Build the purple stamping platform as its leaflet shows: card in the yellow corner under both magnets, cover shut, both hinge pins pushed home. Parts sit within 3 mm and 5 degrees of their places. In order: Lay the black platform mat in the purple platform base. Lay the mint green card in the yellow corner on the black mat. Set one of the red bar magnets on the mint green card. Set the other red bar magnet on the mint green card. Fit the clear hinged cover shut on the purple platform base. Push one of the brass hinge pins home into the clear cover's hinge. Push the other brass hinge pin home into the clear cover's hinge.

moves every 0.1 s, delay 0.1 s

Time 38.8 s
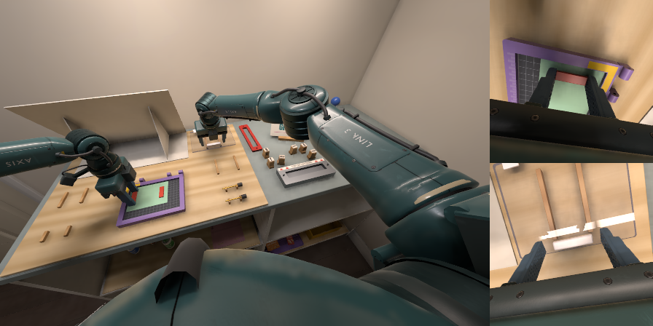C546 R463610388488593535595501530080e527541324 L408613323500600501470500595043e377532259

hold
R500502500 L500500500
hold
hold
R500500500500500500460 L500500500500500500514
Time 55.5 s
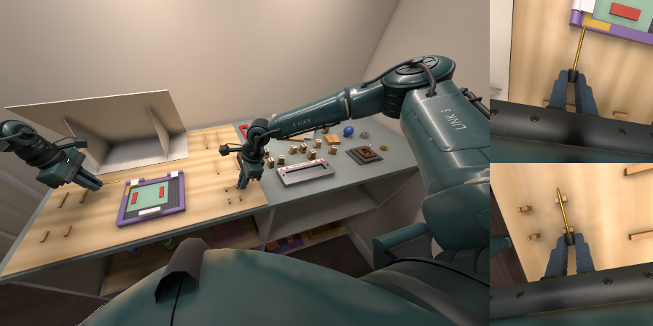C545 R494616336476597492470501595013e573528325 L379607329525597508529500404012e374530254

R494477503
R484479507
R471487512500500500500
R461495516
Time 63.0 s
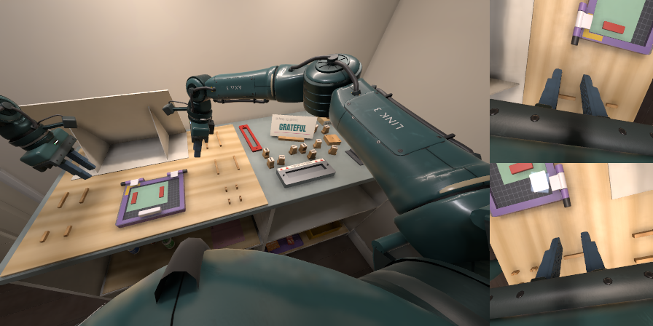C545 R455594354475596493471499596029e536528326 L380593332525596508530500405028e375525254

hold
hold
hold
hold
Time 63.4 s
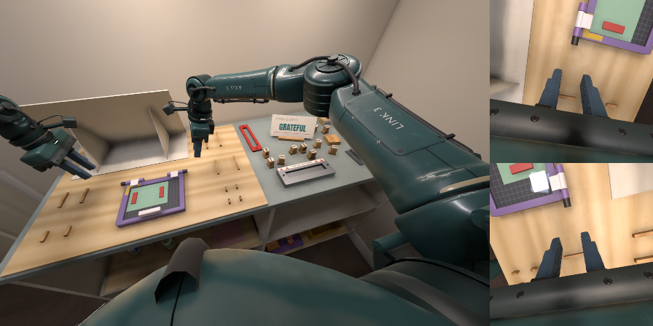C545 R455594354475596493471499596029e536528326 L380593332525596508530500405028e375525254

done
